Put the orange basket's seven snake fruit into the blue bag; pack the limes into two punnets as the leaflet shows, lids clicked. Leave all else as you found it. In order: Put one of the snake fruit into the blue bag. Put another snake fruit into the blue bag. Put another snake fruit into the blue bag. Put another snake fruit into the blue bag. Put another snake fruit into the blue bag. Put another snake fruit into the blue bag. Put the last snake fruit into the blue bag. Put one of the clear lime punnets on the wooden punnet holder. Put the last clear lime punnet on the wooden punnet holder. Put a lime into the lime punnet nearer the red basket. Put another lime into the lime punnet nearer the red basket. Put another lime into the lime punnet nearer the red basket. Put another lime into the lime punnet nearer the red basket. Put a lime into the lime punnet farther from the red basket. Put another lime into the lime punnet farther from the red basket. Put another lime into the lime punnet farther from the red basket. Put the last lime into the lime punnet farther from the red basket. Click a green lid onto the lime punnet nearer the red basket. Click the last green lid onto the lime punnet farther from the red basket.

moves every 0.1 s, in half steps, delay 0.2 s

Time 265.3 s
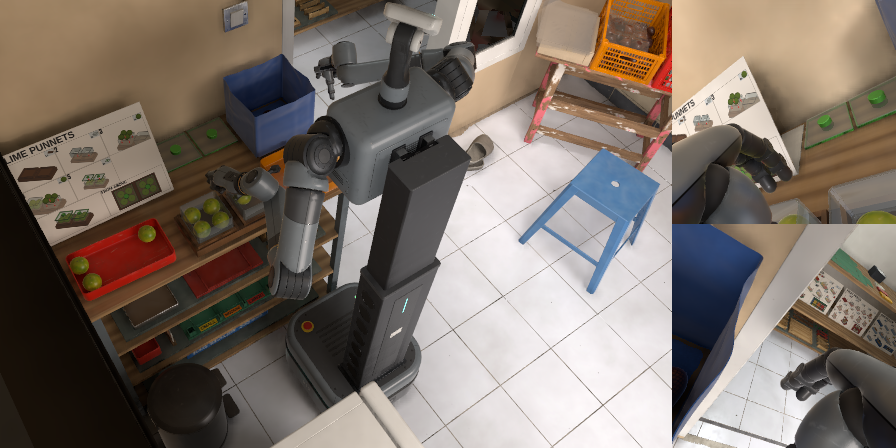C555 R521894670503600492467509594096t517487622i529604624m506607625r487540567e616825633 L443894553482598513585522453059t516491624i527416625m506415624r487459566e498838450

L409500456496466490500e470508513
L409504456496466490500e470512517
L407506456496466490500e469514523
L409510456496468490500e467514525
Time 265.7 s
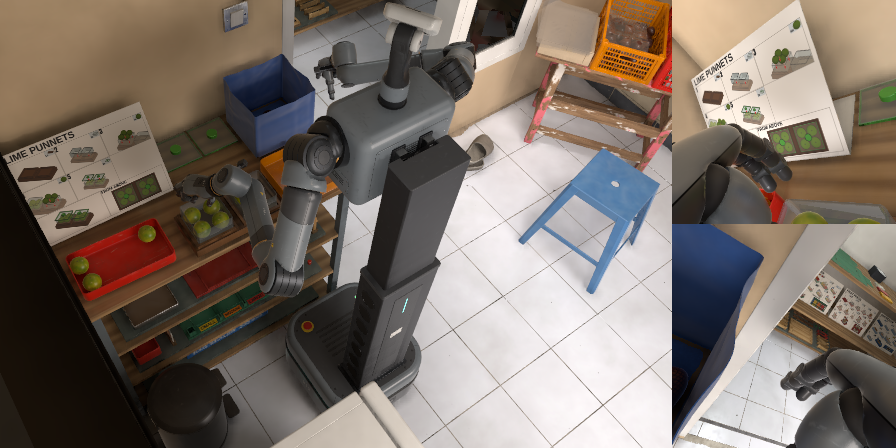C555 R521894670503600492467509594096t517487622i529604624m506607625r487540567e616825633 L422894542488599507596513476060t516492624i527416625m506415624r487459567e492840453

L409514456496468490500e465516529
L411520458496466490500e461516535
L417526460496468492500e461516537
L425532464498470492500e465516537
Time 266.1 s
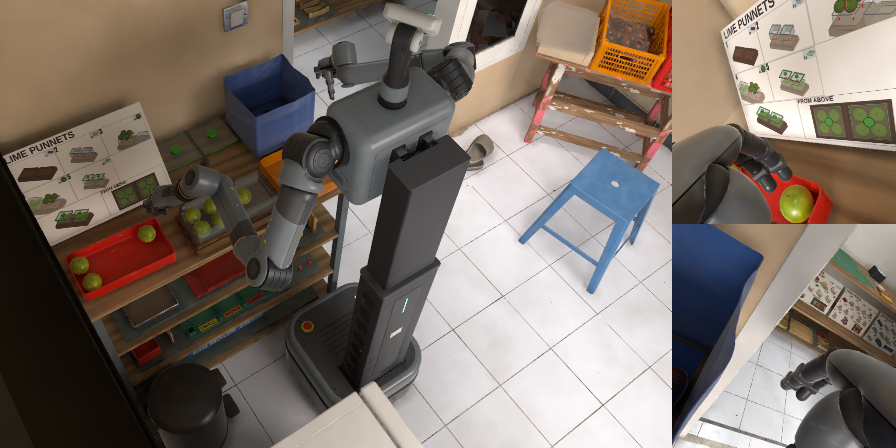C555 R521894670503600492467509594096t517487622i529604624m506607625r487540567e616825633 L403897533495600502600505501060t516492624i527416625m506415624r487459567e484843459

L449534475498476494500
L472530487498484496500
L490518494
hold
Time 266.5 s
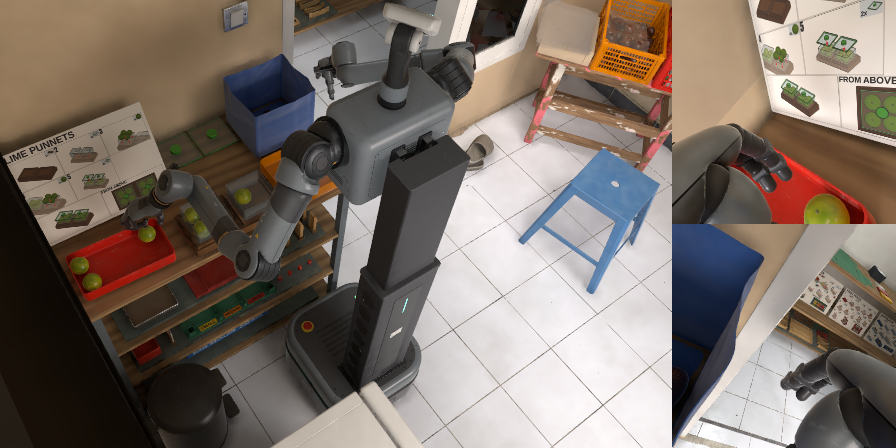C555 R521894670503600492467509594096t517487622i529604624m506607625r487540567e616825633 L391904527501600500598499519060t516492624i527416625m506415624r487459567e478846466

hold
hold
hold
hold
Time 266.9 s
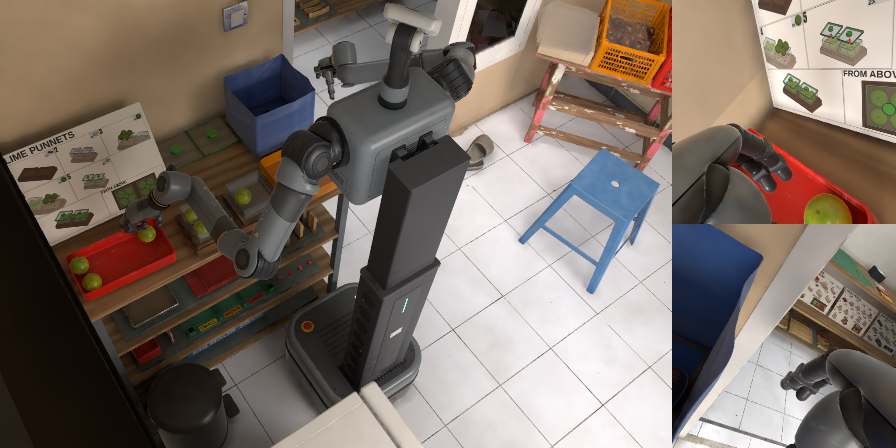C555 R521894670503600492467509594096t517487622i529604624m506607625r487540567e616825633 L391905527500600500598500519060t516492624i527416625m506415624r487459567e478847467

hold
L498504500500498494500t500496500i500503500m500503500
L496508500502494488500i500501500m500502500
L490510498506492482500t500498500
L488516500507492476500t500498500i500501500m500501500
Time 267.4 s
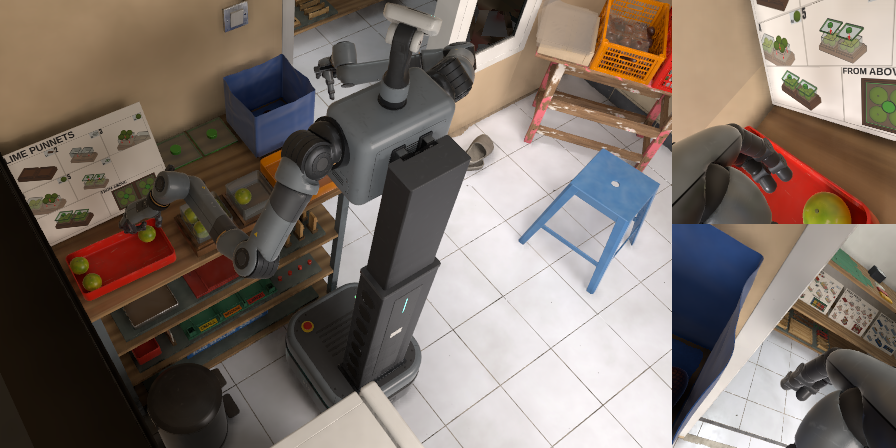C555 R521894670503600492467509594096t517487622i529604624m506607625r487540567e616825633 L391906526505600501598495522056t516489624i527417625m506417624r487459567e477847468

L490522500507490474500t501493500i500504500m500504500r500500498
L490526498505490474500t500499500i500501500m500501500r500501500
L494538502504494482500t500501500
L498544504r500500501
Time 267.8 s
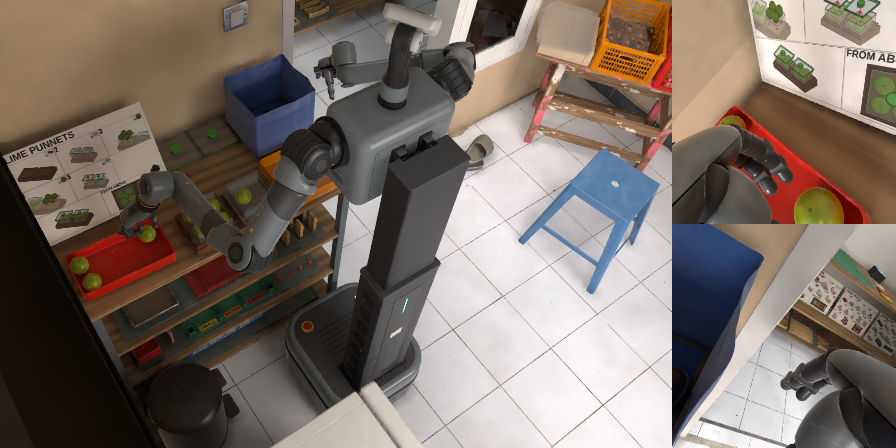C555 R521894670503600492467509594096t517487622i529604624m506607625r487540567e616825633 L389911526523597507593476528049t517485624i527419625m506419624r487460566e472848474

L504540508
L504532510500500500500
L502516508
hold
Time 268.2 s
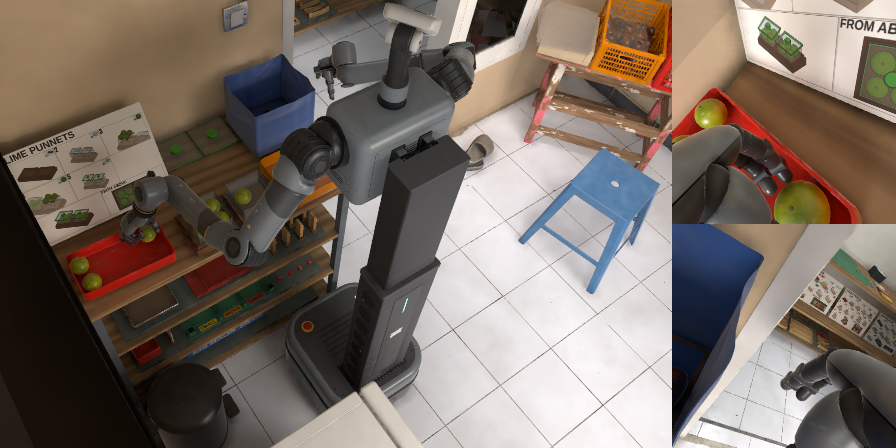C555 R521894670503600492467509594096t517487622i529604624m506607625r487540567e616825633 L389919528527596508592472529053t517488624i527418625m506418624r487460567e471849478

hold
Lt500497500i500503500m500503500
Lt500491500i499508500m500508500
Lt500498500i500501500m500501500
Lt500495500i500501500m500501500r500500499
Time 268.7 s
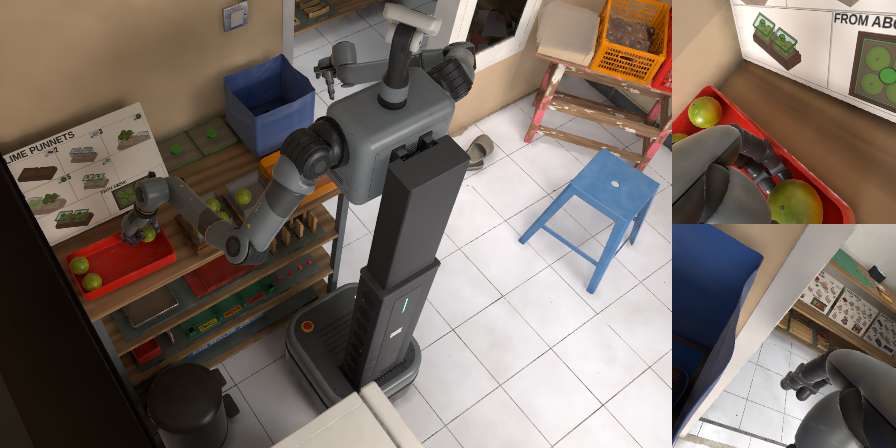C555 R521894670503600492467509594096t517487622i529604624m506607625r487540567e616825633 L389920528527596508592472529047t517485624i526421625m506421624r487460567e471850478

Lt501491499i500504499m500502499r500500497
L500502500t501487498i500506499m500505499
Lt501489498r500500497
Lt501487498i499509499m500505499r500500497
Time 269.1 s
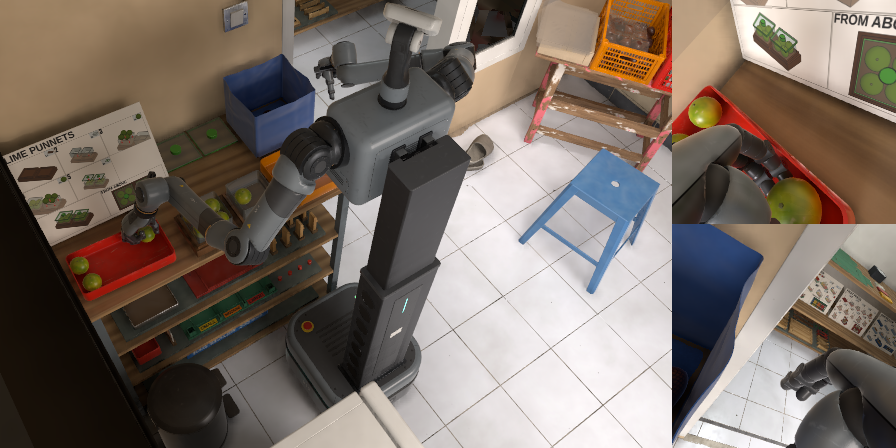C555 R521894670503600492467509594096t517487622i529604624m506607625r487540567e616825633 L389920528526596508592472529042t516482624i526421625m506424624r487460564e471850478

Lt501488498m500505499r500500497
Li499510499m500505499r500500497
Li499509499r500500497
hold
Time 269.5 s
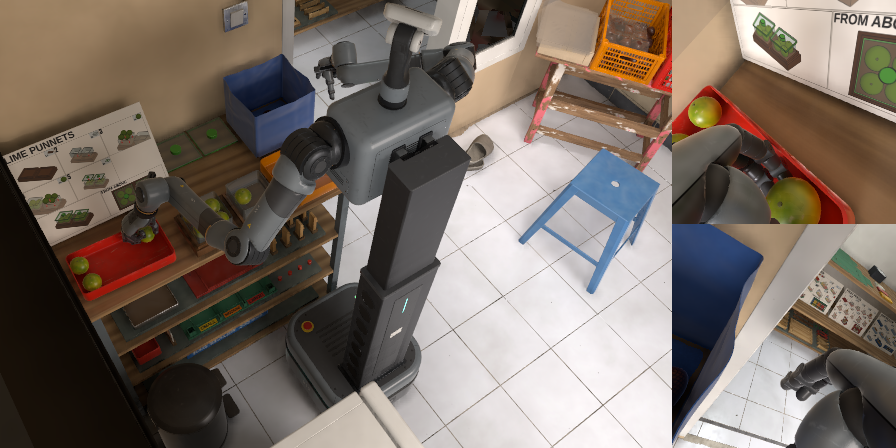C555 R521894670503600492467509594096t517487622i529604624m506607625r487540567e616825633 L389920528526596508592472529040t516481623i526422625m506425624r487460561e471850478

Lr500499498
hold
hold
Lt502488498r500499499
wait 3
L500480500
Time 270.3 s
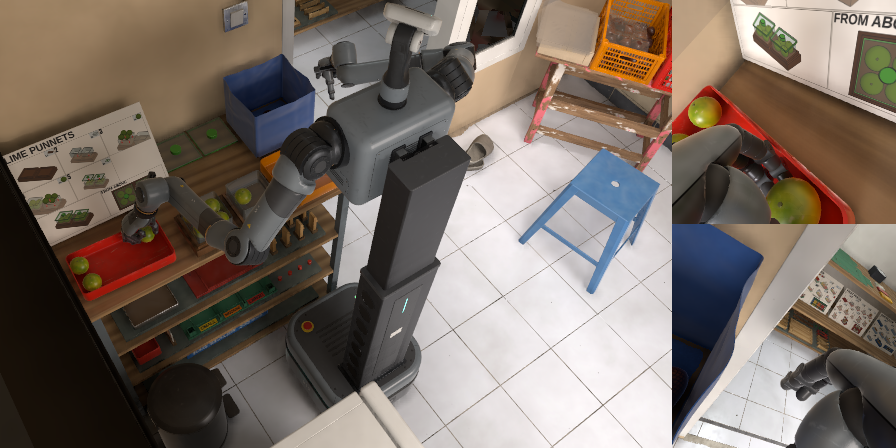C555 R521894670503600492467509594096t517487622i529604624m506607625r487540567e616825633 L389920528526596508592472529040t516481623i526422625m506426624r487458557e471850478

L502456500e498488482
L510430504502508506500e505482466
L524414509502518512500
L549416521502524516500
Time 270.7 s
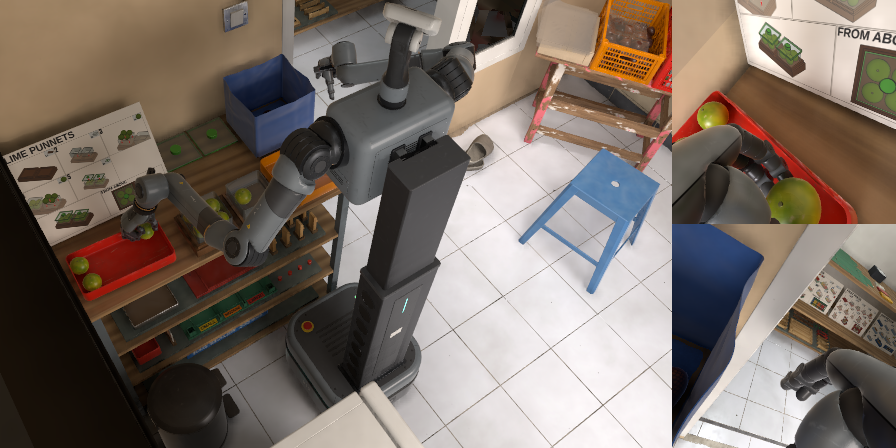C555 R521894670503600492467509594096t517487622i529604624m506607625r487540567e616825633 L390911529525597508593474526040t517481623i526422625m506426624r487458557e472848474

L569428532502526518500
L583446540504528518500
L591462546504528518500e545492461
L595474548504528518500e543492465
